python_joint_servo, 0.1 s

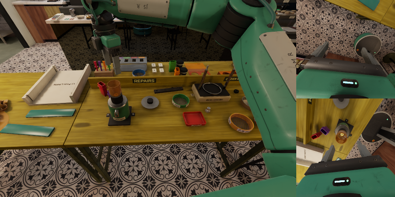R joints 114 9 -95 77 -67 94 -50, 595 48 321, -1 0 -100, -89 -46 0, 75. L joints -53 84 79 112 96 -115 18, 379 570 274, 0 0 -100, 0 -100 0, 110. Torso joints 581. Base. Head -10 44. Camera 135 -11 576, 71 -13 -70, -17 -99 0
right.servo_j([1.982, 0.150, -1.663, 1.340, -1.164, 1.633, -0.867])
right.gripper.move(0.075)
left.servo_j([-0.926, 1.458, 1.383, 1.957, 1.684, -2.015, 0.306])
left.gripper.move(0.110)
torso.move(0.581)
base.move(0.000, 0.000, 0.000)
head.move(-0.173, 0.768)

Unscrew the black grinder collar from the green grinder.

right.servo_j([2.000, 0.132, -1.705, 1.315, -1.136, 1.604, -0.470])
head.move(-0.171, 0.768)
